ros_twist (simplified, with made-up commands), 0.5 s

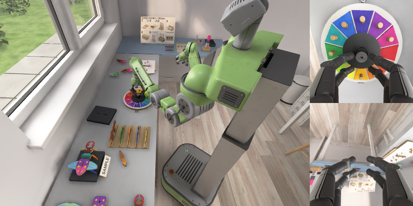R 527 -463 147, 51 -40 -76, 62 79 0, 25, tips 18 -21 146, 18 20 146, -18 20 146, -18 -20 147. L 592 11 54, 0 0 -100, 80 60 0, 35, tips 19 26 146, 18 -25 146, -18 -25 146, -18 26 146. Base. Camera -72 652 840, 44 -56 -70, -78 -63 2

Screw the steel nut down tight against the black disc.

right_twist: {linear: {x: 0.000, y: 0.000, z: 0.000}, angular: {x: 0.00, y: 0.00, z: 0.00}}
right_gripper: {position: 0.025}
right_thumb: {thumb_x: 0.000, thumb_y: 0.000, thumb_z: 0.000}
right_index: {index_x: 0.000, index_y: 0.000, index_z: 0.000}
right_middle: {middle_x: 0.000, middle_y: 0.000, middle_z: 0.000}
right_ring: {ring_x: 0.000, ring_y: 0.000, ring_z: 0.000}
left_twist: {linear: {x: 0.011, y: 0.036, z: -0.001}, angular: {x: 0.01, y: 0.00, z: 2.17}}
left_gripper: {position: 0.035}
left_thumb: {thumb_x: 0.000, thumb_y: 0.000, thumb_z: 0.000}
left_index: {index_x: 0.000, index_y: 0.000, index_z: 0.000}
left_middle: {middle_x: 0.000, middle_y: 0.000, middle_z: 0.000}
left_ring: {ring_x: 0.000, ring_y: 0.000, ring_z: 0.000}
cmd_vel: {linear: {x: 0.000, y: 0.000}, angular: {z: 0.000}}
